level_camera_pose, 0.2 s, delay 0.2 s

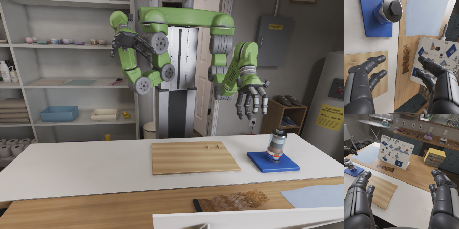R -142 57 739, 37 45 -81, -86 -15 -48, 126, tips 18 -74 147, 18 74 147, -18 74 147, -18 -74 147. L 304 253 652, 3 82 -57, 17 -57 -81, 69, tips 19 43 147, 18 -42 147, -18 -43 146, -18 42 147. Base. Camera 468, 1 38 93, 100 -3 0
R464514435537545419414485452126t500500500i500500500m500500500r500500500 L576563413503582443517443419069t500500500i500500500m500500500r500500500 B500500500

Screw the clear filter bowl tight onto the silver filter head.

done
